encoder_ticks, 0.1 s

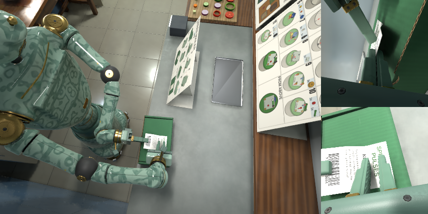R joints 61 18 -25 48 116 -114 -45, 601 -159 96, -4 74 -67, 100 5 0, 14. L joints 72 -21 -111 67 34 -114 58, 523 -154 101, 97 5 -22, -22 -2 -98, 0. Torso joints 347. Base. Camera 657 -303 975, -10 36 -93, 99 16 -4
2742,2250,1767,2600,3369,746,1539,14,2866,1814,786,2808,2438,756,2707,0,347,0,0,2048

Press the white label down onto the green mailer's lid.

2741,2251,1767,2602,3367,747,1539,14,2866,1814,786,2808,2438,756,2707,0,347,0,0,2048
